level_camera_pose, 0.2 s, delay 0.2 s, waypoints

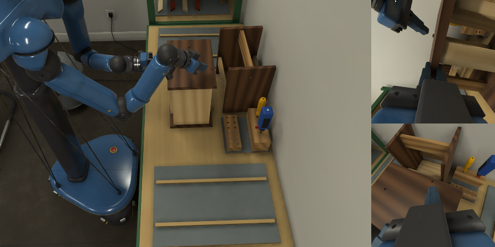R 73 954 990, 61 68 42, 58 -2 -82, 0. L -66 1003 1060, 100 0 2, 0 100 0, 16. Base. Camera 1278, 0 80 59, 100 0 0
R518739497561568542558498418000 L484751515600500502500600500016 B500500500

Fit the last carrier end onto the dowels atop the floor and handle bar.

R536736482578541548551505414040 L483750515600499502501600500038 B500499501
